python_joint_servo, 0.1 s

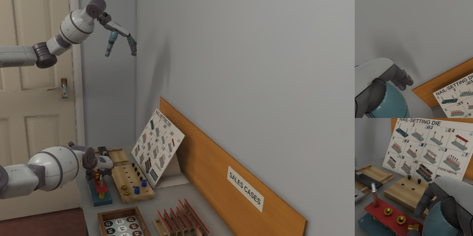R joints 36 61 -51 113 52 -35 44, 580 -204 81, -5 44 -90, 98 19 4, 14, tips 24 34 133, 26 82 136, 9 55 93. L joints 93 29 -47 90 50 -103 41, 800 131 587, 0 0 -100, -100 0 0, 119, tips 22 14 152, 30 -130 154, 6 -130 154. Torso joints 546. Base. Camera 236 -1608 888, 44 83 -34, 89 -45 5
right.servo_j([0.636, 1.073, -0.889, 1.967, 0.914, -0.604, 0.760])
right.gripper.move(0.014)
right.move_thumb(0.024, 0.034, 0.133)
right.move_index(0.026, 0.082, 0.136)
right.move_middle(0.009, 0.055, 0.093)
left.servo_j([1.626, 0.498, -0.814, 1.568, 0.867, -1.799, 0.713])
left.gripper.move(0.119)
left.move_thumb(0.022, 0.014, 0.152)
left.move_index(0.030, -0.130, 0.154)
left.move_middle(0.006, -0.130, 0.154)
torso.move(0.546)
base.move(0.000, 0.000, 0.000)

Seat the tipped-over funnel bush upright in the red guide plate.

right.servo_j([0.623, 1.061, -0.895, 1.947, 0.902, -0.587, 0.752])
right.move_middle(0.009, 0.054, 0.092)
